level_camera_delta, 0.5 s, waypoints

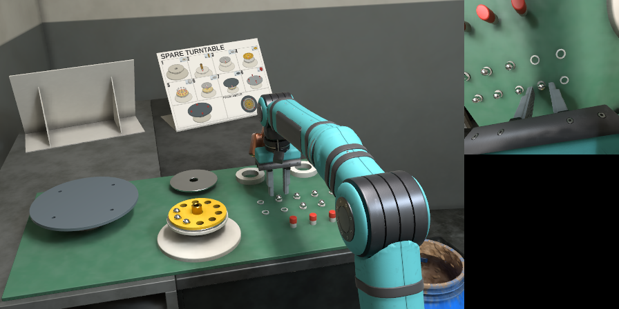R 88 658 1237, 0 100 0, -98 0 -18, 30. Camera 701, -2 41 91, 100 5 0

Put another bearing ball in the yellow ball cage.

R501515500
